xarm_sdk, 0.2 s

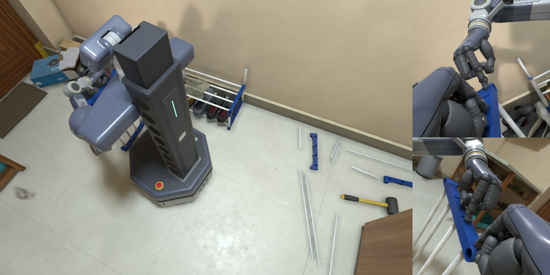R 445 -182 581, 8 46 -88, 31 83 46, 0, tips 21 44 80, 16 55 126, 6 44 74, -10 40 67, -22 38 60. L 436 -100 581, 5 -48 -87, -23 85 -48, 0, tips 21 -44 81, 16 -55 126, 7 -43 74, -10 -40 66, -23 -39 60. Base. Camera -592 334 1586, 31 -37 -88, -82 -56 -5
right.set_servo_cartesian([444.9, -182.1, 580.6, 152.3, -4.1, 161.8])
right.set_gripper_position(0)
right.move_thumb(21.4, 43.7, 80.3)
right.move_index(16.1, 54.9, 126.4)
right.move_middle(5.9, 43.9, 74.4)
right.move_ring(-9.8, 39.9, 66.6)
right.move_little(-22.1, 38.3, 59.8)
left.set_servo_cartesian([436.3, -100.2, 581.1, -151.2, -3.8, -167.1])
left.set_gripper_position(0)
left.move_thumb(20.9, -44.1, 80.6)
left.move_index(15.9, -54.9, 126.4)
left.move_middle(6.6, -43.4, 74.5)
left.move_ring(-9.8, -39.9, 65.9)
left.move_little(-22.5, -38.6, 59.7)
base.move(0.0, 0.0, 0.0)

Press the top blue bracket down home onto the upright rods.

right.set_servo_cartesian([445.3, -180.4, 560.0, 154.5, -4.9, 161.9])
right.move_thumb(21.8, 44.0, 80.3)
right.move_index(19.7, 35.8, 119.6)
right.move_ring(-9.6, 39.6, 66.6)
right.move_little(-22.1, 38.3, 59.7)
left.set_servo_cartesian([435.3, -101.2, 552.9, -154.6, -4.7, -167.2])
left.move_thumb(21.3, -44.2, 81.3)
left.move_index(21.6, -30.3, 116.4)
left.move_middle(6.6, -43.4, 74.4)
left.move_ring(-9.8, -39.9, 66.6)
left.move_little(-22.2, -38.6, 59.9)
base.move(0.1, 0.0, 0.0)
